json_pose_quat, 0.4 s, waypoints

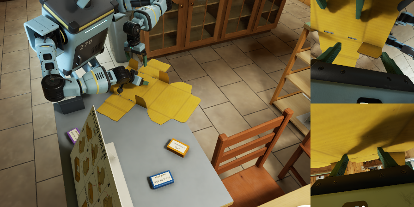R 479 -21 18, -3 72 -69, -100 -4 0, 80. L 396 57 66, 7 1 -100, -100 -6 -7, 109. Base. Camera 1179 -841 946, -41 56 -72, 81 58 -1
{"right": {"position": [0.479, -0.021, 0.018], "rotation": [0.274, -0.663, 0.636, 0.284], "gripper": 0.080}, "left": {"position": [0.396, 0.057, 0.066], "rotation": [0.028, -0.727, 0.686, -0.023], "gripper": 0.109}, "base": [0.000, 0.000, 0.000]}

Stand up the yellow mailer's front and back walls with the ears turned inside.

{"right": {"position": [0.477, -0.022, 0.002], "rotation": [0.261, -0.670, 0.637, 0.279]}, "left": {"position": [0.447, 0.060, 0.089], "rotation": [0.029, -0.725, 0.688, -0.024], "gripper": 0.108}}
